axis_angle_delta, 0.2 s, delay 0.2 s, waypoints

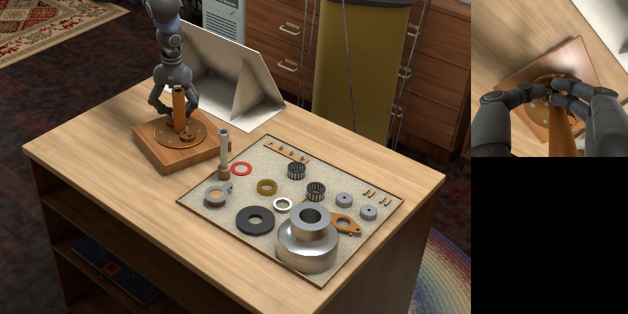R 581 -518 75, -1 -1 -100, -18 98 0, 5, tips 0 -15 159, 15 12 159, -15 13 160. Base. Camera 2101 -9 1175, -77 -16 -62, -21 98 0

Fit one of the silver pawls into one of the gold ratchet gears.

position: -0.1 0.0 -0.2; rotation: 0.12 -0.11 0.99 0.7; gripper: 0.2; thumb: 0.0 0.1 -0.1; index: 0.0 0.0 0.1; middle: 0.0 -0.3 -0.1
base: 0.0 0.0 0.0
